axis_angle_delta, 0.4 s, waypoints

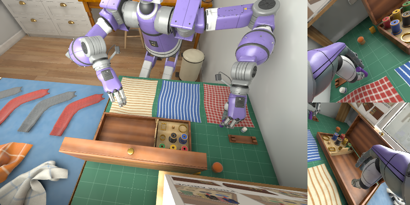R 532 45 903, 11 13 -99, 63 76 17, 35, tips 15 22 124, 23 72 126, 6 72 125, -10 40 66. L 424 487 826, 4 1 -100, -96 -26 -4, 9, tips 15 -34 124, 25 -57 126, 7 -59 125, -10 -41 58. Base. Camera 815 311 1379, -54 -22 -81, -37 93 0

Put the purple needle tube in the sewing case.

right position: 0.0 0.0 0.0; gripper: 3.5; thumb: 0.0 0.0 0.0; index: 0.0 0.0 0.0; middle: 0.0 -0.1 0.0; ring: 0.0 0.0 0.0
left position: 3.1 -5.3 5.0; gripper: 0.0; thumb: 0.2 -1.7 -0.6; index: -0.2 0.9 -0.4; middle: -0.1 0.9 -0.4; ring: 0.0 -0.1 -0.1
base: 0.0 0.0 0.0
